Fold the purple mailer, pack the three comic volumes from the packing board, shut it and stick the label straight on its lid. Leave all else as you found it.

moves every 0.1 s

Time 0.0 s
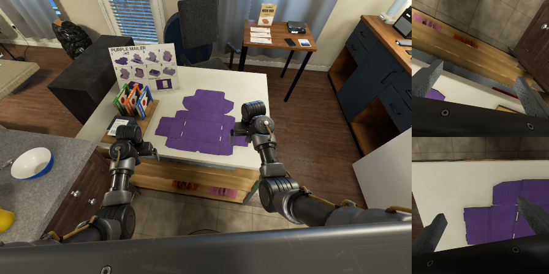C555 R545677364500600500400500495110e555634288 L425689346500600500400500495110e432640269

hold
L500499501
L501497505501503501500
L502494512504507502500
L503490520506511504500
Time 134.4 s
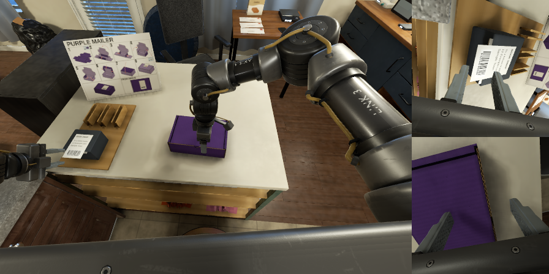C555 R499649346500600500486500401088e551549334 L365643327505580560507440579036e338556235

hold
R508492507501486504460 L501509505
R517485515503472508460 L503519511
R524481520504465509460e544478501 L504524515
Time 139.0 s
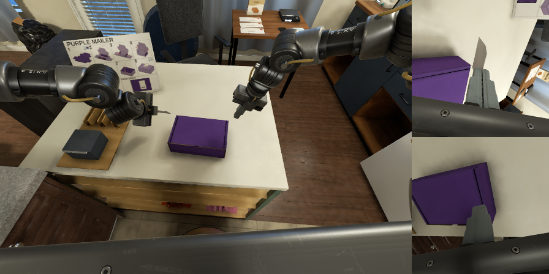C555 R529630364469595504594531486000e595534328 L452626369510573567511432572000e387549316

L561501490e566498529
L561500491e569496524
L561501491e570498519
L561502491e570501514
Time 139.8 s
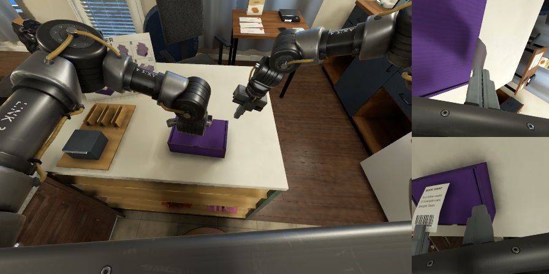C555 R529630364469595504594532486000e595534328 L496629363510571570510429570000e438548328

hold
hold
hold
hold
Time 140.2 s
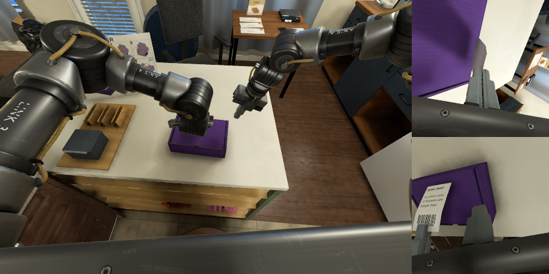C555 R530630364469595504594531486000e596534328 L497630363510571570510429570000e439548328

hold
L501499500
hold
hold
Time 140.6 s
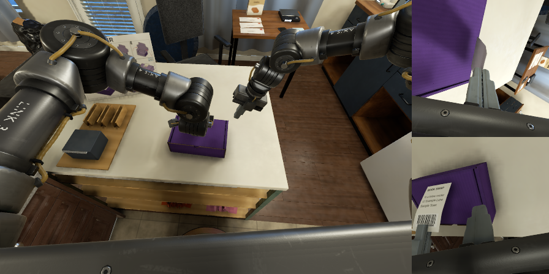C555 R529630364469595504594531486000e595534328 L497629363510571570510429570000e439548328

hold
hold
R486504504500500501500 L499506498500501500500
R471509508500500502500 L498512497
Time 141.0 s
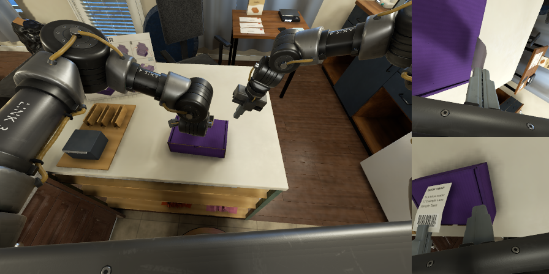C555 R528631365468595505594532486000e594535329 L497630363510571570510429570000e438548328

R462512511501500503500 L497517493500501500500
R461511512501500503500 L496519489
R463512511501501503500 L498521484
R464513509501501503500 L499523482
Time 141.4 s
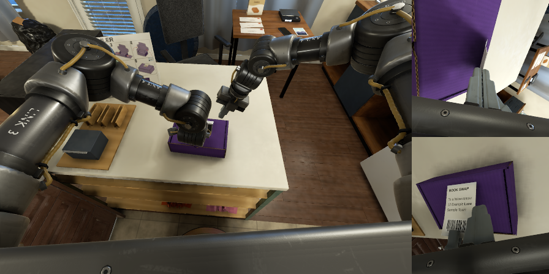C555 R513636369465593505592536486000e582541332 L496638358511571570511429570000e440554328

R467517508 L498523484
R470522507 L498522488e505516499
R472527505 L498517492e504512499
R475528504 L499511495e503508499
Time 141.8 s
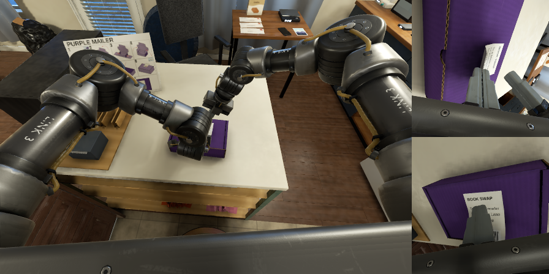C555 R500644372463593506592537486000e570550335 L495646353511571570511429570000e441561328

R485523502 L500506497e501504500
R495516500
R500511499
R500508499 L500499499500500500522
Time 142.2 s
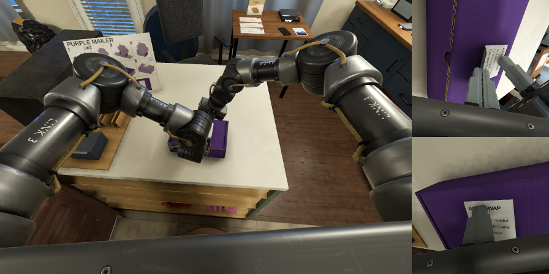C555 R496652373463593506592537486000e565556335 L495648353511570570511429570000e442562328

R500505500
hold
hold
hold
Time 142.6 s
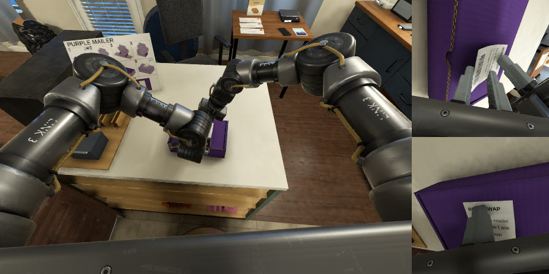C555 R496653373463593506592537486000e565556336 L495648353511570570511429570022e442563328

hold
L500499500
L499494494
L497488487499500500500e511485500
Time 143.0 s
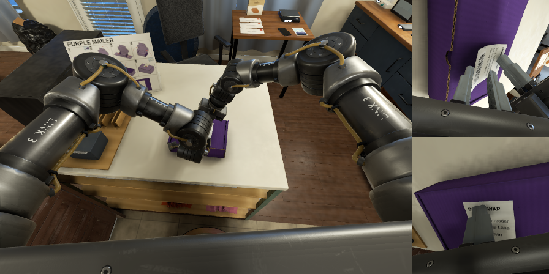C555 R496653373463593506592537486000e565556336 L495647352511570570511429570022e442562328

L490482482495500501500e511465501
R500503500 L482480480491499502500e504454500
R500497498 L470483487488499503500e478460501
R499491494 L461489496487499502500e452473501
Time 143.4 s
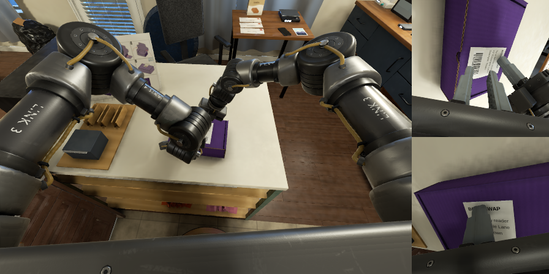C555 R496652373463593506592537486000e564556336 L488639345509577563512437576022e441547328

R496492481 L457492501487500502500e436487499
R494497470e509493500 L456493501488500502500e434493495
R496504474e506499500 L457492501488500502500e437492491
R499507488e502503500 L458490503488500501538e441487487
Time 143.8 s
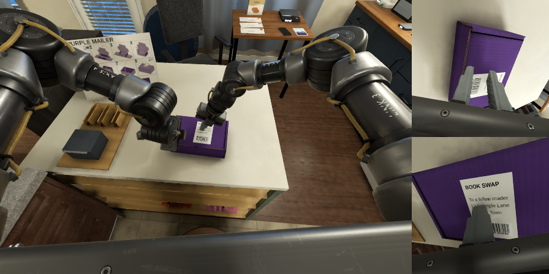C555 R495651364463593506592537486000e568554335 L471636345507587548514451586022e417543327

R501510497e499507500 L459489505488500501500
R500507500e499505500 L460488508488500502500
R500497498e502498500 L460486510489500502500
R499490494e503492500 L462485511489500502500
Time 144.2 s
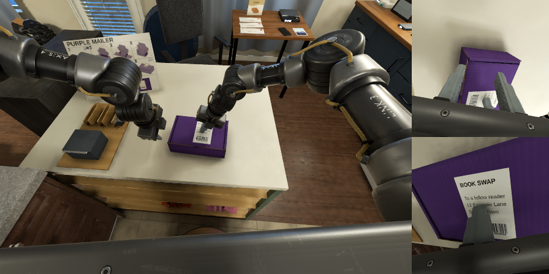C555 R494652363463593506592537486000e568555335 L454631348505594534515466593053e398537320

R497491482e504492501 L462484512489500501500
R496497472e505496500 L463484512490500501500e484492490
R497505476 L462483512490500502500e482489488
R498510488 L464485511490500502500e487491490
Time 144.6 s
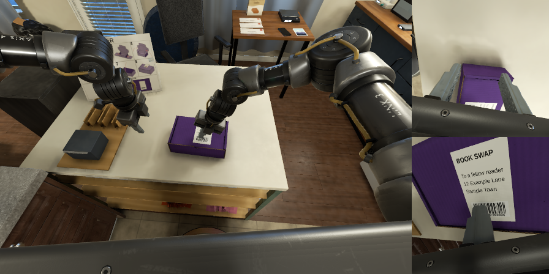C555 R493651355463593506592537486000e569554335 L439625353503598519515480597060e388533315

R500511497 L477490507e493493493
R500508500 L491496503
R500506500
hold
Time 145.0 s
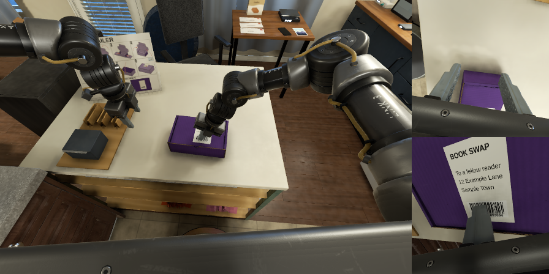C555 R493653354463593506592537486000e569555335 L433622355502599514515486598060e385530313

hold
L500501502
hold
R503494500
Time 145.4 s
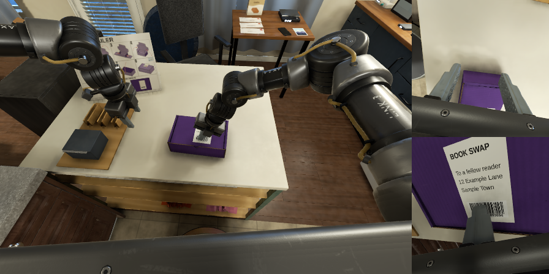C555 R493653354463593506592537486000e569555335 L433622355502599514515485598060e386530313

R509475499
R519460497499500499540e520465497
R533459493499500495540
R543467489499500492540
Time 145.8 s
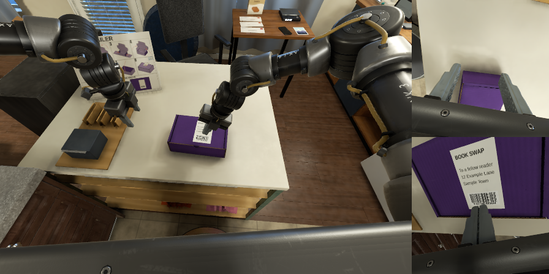C555 R500639352466594506593535485008e576543334 L433621355502599514515486598060e386529312

R548471489498499491540
R549475489498500491538
R550475490498500491500e528468488
R550475489498500491500
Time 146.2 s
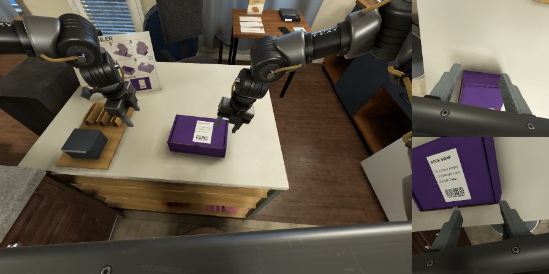C555 R520629348477597504596523485060e587531329 L433621355502599514515486598060e386530312

R550475489498500491500
R540481490499500493500
R521489495
hold
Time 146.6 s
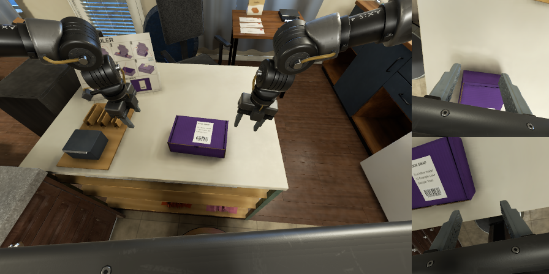C555 R535622344485599503598515485060e596524325 L433622355502599514515486598060e385530313

R500501501499500499500
hold
hold
hold
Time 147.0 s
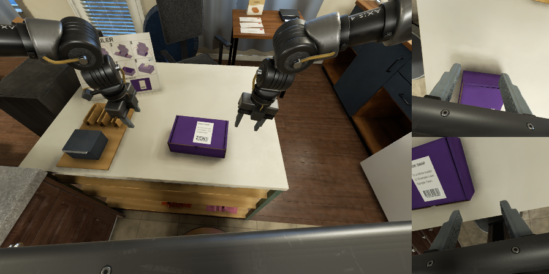C555 R535622344486599502598514485060e596523324 L433622355502599514515486598060e386530313

hold
hold
hold
hold
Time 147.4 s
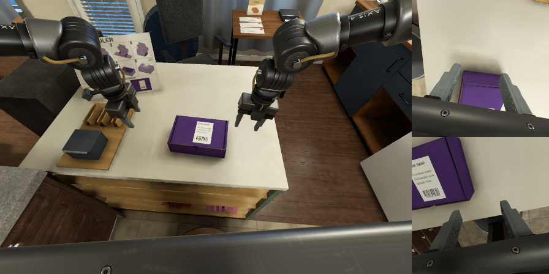C555 R535622344486599502598514485060e596523325 L433622355502599514515486598060e386530313

hold
hold
hold
hold
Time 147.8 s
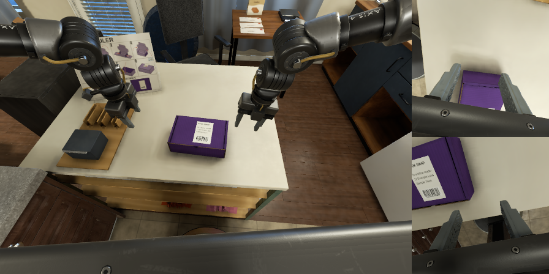C555 R535622344486599502598514485060e596523325 L433622355502599514515486598060e386530313

hold
hold
hold
hold
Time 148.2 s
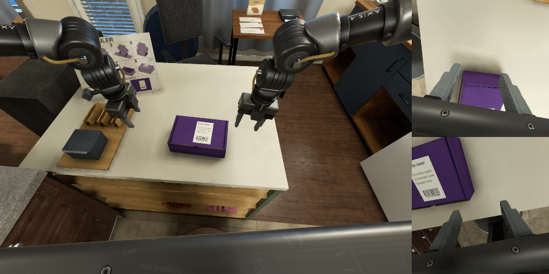C555 R535622344486599502598514485060e596523325 L433622355502599514515486598060e386530313

done
